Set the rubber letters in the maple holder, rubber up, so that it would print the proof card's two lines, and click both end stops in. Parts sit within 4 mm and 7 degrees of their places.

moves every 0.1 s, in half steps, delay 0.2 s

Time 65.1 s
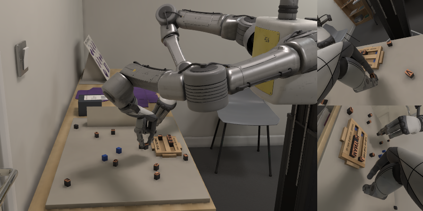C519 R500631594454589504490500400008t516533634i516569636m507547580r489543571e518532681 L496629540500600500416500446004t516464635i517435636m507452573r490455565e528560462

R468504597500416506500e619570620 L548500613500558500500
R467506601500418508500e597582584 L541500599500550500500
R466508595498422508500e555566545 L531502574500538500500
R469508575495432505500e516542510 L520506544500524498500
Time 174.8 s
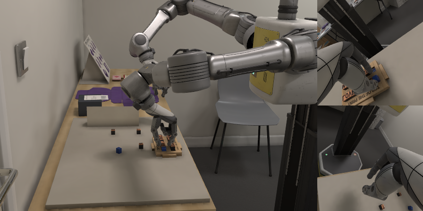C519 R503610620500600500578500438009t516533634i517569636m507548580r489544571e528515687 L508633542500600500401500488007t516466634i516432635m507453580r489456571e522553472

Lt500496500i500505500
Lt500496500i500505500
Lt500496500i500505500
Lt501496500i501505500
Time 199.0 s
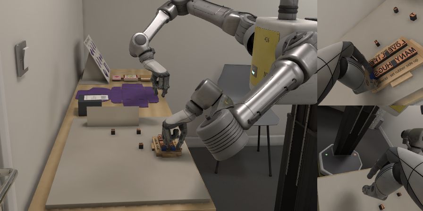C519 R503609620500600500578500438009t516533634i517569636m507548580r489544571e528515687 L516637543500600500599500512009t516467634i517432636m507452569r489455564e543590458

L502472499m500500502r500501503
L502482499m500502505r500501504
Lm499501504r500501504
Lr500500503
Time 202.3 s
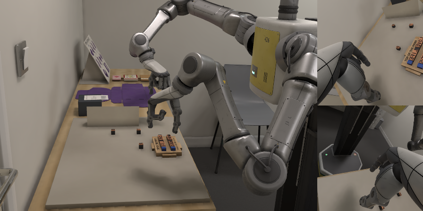C519 R503609620500600500578500438046t512508634i516593636m507547580r489544571e528515687 L506607513500600500592500460046t512492634i516406636m507453580r489456571e572616456

done
